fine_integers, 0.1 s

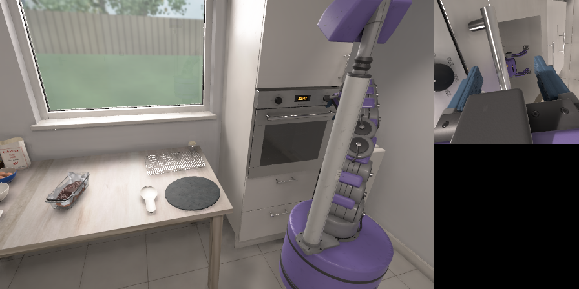R 642 -446 1227, 57 -17 -80, -81 0 -58, 82. Base. Camera -491 629 1649, 86 -28 -43, -29 -96 4
64178,-44574,122723,-18703,19683,-7810,8156,0,0,0

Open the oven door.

66382,-44516,121420,-18651,19638,-7877,4256,3,-8,-1
